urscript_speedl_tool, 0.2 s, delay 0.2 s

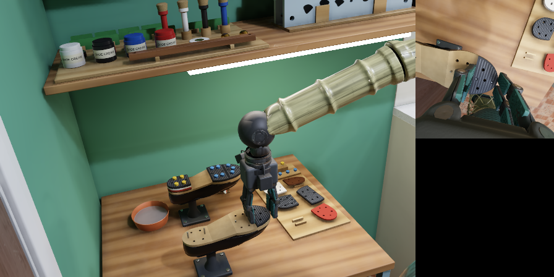R 74 634 787, 0 100 -1, 97 0 25, 48. Base. Camera 792, -5 46 88, 100 10 0

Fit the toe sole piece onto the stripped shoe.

speedl(in_tool([0.000, 0.000, 0.000, 0.00, 0.00, 0.00]), a=5)
rq_move(111)
set_base([0.000, 0.000, 0.00])
